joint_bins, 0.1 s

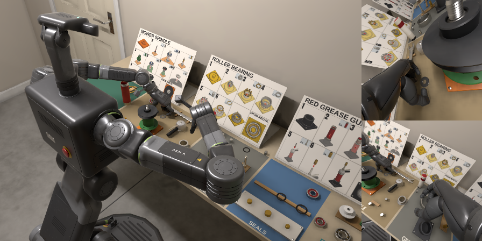R joints 118 82 -122 136 -108 46 -122, 358 -220 203, -6 34 -94, 98 17 0, 19, tips 15 23 124, 15 71 125, 6 43 74, -10 40 66, -22 39 60. L joints 61 38 -79 85 87 -47 -32, 487 101 12, 0 -1 -100, -34 94 0, 26, tips 16 -18 107, 16 -75 107, 6 -43 75, -10 -40 66, -21 -39 60. Torso joints 361. Base. Camera -384 -811 1054, 56 51 -65, 67 -74 0

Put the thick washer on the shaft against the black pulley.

128 128 128 128 128 128 128 50 128 128 128 128 128 128 128 128 128 128 128 128 128 128 128 127 127 128 126 128 129 127 70 128 128 128 128 128 128 128 128 128 128 128 128 128 128 128 128 128 128 128
